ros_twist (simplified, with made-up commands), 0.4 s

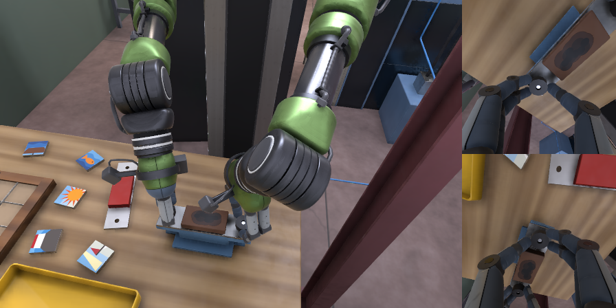R 479 -201 79, 0 1 -100, -98 -20 -1, 24, tips 0 -21 145, 12 20 147, -12 20 146. L 511 -60 78, 0 0 -100, -91 -41 0, 24, tips 0 22 145, 12 -20 146, -12 -18 147. Base. Camera 788 -119 558, -68 7 -73, 7 100 4

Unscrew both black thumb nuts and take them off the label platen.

right_twist: {linear: {x: 0.000, y: 0.001, z: -0.002}, angular: {x: 0.00, y: 0.01, z: 0.81}}
right_gripper: {position: 0.006}
right_thumb: {thumb_x: 0.000, thumb_y: 0.013, thumb_z: -0.007}
right_index: {index_x: 0.000, index_y: -0.010, index_z: -0.004}
right_middle: {middle_x: 0.000, middle_y: -0.009, middle_z: -0.005}
left_twist: {linear: {x: 0.001, y: 0.000, z: -0.002}, angular: {x: 0.01, y: -0.02, z: 0.81}}
left_gripper: {position: 0.006}
left_thumb: {thumb_x: 0.000, thumb_y: -0.028, thumb_z: -0.010}
left_index: {index_x: 0.000, index_y: 0.020, index_z: -0.005}
left_middle: {middle_x: 0.000, middle_y: 0.019, middle_z: -0.008}
cmd_vel: {linear: {x: 0.000, y: 0.000}, angular: {z: 0.000}}
